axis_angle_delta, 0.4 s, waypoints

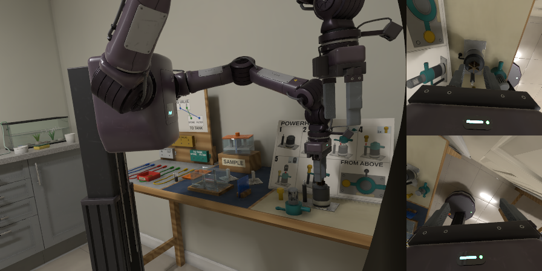R 535 -289 346, 0 0 -100, 0 -100 0, 110. L 597 81 105, 0 0 -100, -54 -84 0, 40. Base. Camera 342 -845 412, -13 98 -15, 99 12 -10

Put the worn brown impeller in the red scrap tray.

right position: 0.0 0.0 0.0; rotation: -0.60 -0.80 0.09 0.1
left position: 0.0 0.1 -1.7; rotation: -0.68 -0.63 0.37 0.1
base: 0.0 0.0 0.0
